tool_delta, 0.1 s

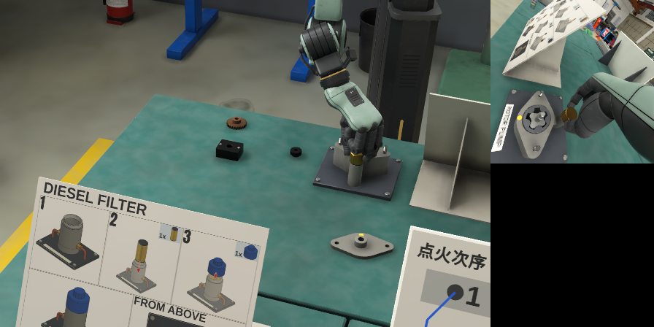R 272 1005 1509, 0 100 0, 66 0 -75, 14, tips 15 33 149, 25 77 150, 8 54 84, -13 51 75. Base. Camera 1099, 1 57 82, 100 -2 0

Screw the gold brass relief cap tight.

R500500499500500500487t507507498i497494498m500500499r500500500 B500500500
